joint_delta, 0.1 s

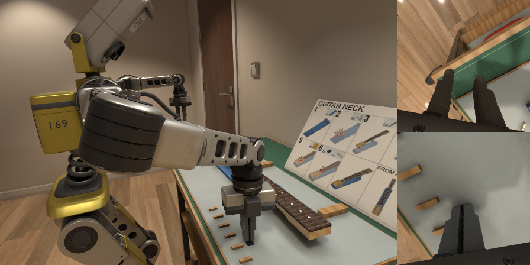R joints 87 91 -111 116 -100 70 -45, 309 -419 25, -1 0 -100, 95 -31 0, 3. L joints 98 66 -96 100 -87 91 -110, 438 346 164, 0 1 -100, 60 -80 0, 25. Torso joints 393. Base. Camera 39 -797 402, 38 89 -26, 91 -41 -8

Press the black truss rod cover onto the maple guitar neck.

R500500500500500500500497 B500500500
